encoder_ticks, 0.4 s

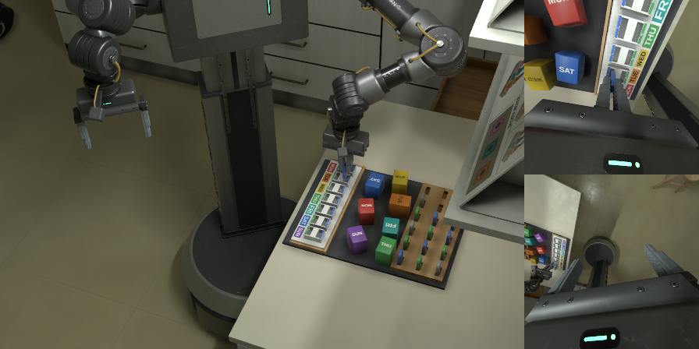R joints 141 27 -135 87 -77 45 136, 542 -327 521, 0 0 -100, 0 -100 0, 110. L joints 77 30 -117 125 -68 -28 146, 341 212 83, 0 0 -100, -58 -81 0, 7. Torso joints 877. Base. Camera 1781 -226 1606, -69 10 -71, 22 97 -7
3653,2357,511,3035,1167,2556,3600,110,2922,2391,718,3470,1277,1730,3711,7,877,0,0,2048

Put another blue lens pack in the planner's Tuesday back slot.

3654,2357,511,3036,1167,2556,3600,110,2916,2392,717,3465,1281,1725,3704,0,877,0,0,2048
